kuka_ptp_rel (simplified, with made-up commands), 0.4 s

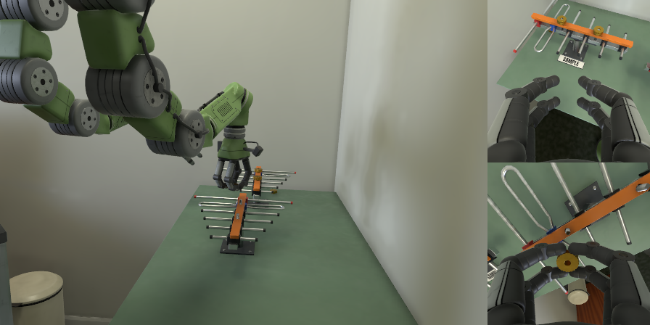R joints -26 15 31 61 51 -136 -117, 525 21 140, 0 1 -100, -97 -25 0, 2, tips 19 -10 130, 18 8 130, -18 7 130, -18 -9 130. L joints 29 -11 58 54 63 -88 59, 608 329 175, 64 -30 -71, -43 -90 1, 26, tips 18 21 147, 18 -21 147, -18 -21 147, -18 21 146. Torso joints 804. Base. Camera -178 -788 444, 66 72 -20, 74 -67 4

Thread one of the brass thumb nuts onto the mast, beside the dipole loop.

R: PTP_REL {A1 2.77, A2 -1.05, A3 -0.45, A4 1.15, A5 -0.41, A6 0.61, A7 -3.19}
R: GRIP(0.0)
R: SET_thumb({thumb_x 0.1, thumb_y 1.0, thumb_z -0.9})
L: GRIP(26.3)
